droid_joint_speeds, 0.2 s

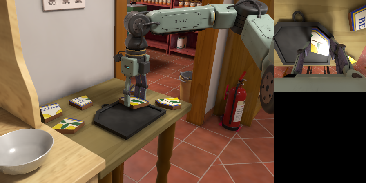R joints 57 106 -88 115 -74 85 54, 667 15 40, 0 0 -100, 7 -100 0, 57. Torso joints 588. Base. Camera 152 592 409, 60 -69 -41, -74 -67 4

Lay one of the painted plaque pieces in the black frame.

[0.00, -0.03, -0.05, 0.01, -0.05, -0.03, 0.00, 0.61, 0.000, 0.000, 0.000, 0.00]
